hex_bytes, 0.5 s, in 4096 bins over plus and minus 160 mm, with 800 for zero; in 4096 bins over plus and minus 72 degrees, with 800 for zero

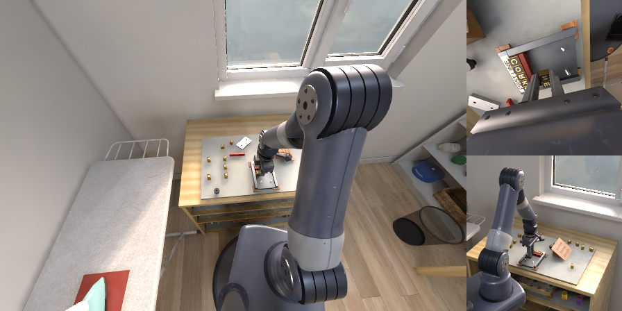R 133 666 380, 0 100 0, 9 0 -100, 23. Base. Head 15 55. Camera 724, 0 82 57, 100 0 0

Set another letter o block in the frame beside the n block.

4FA49B7828007F84B2B9B800800800800800
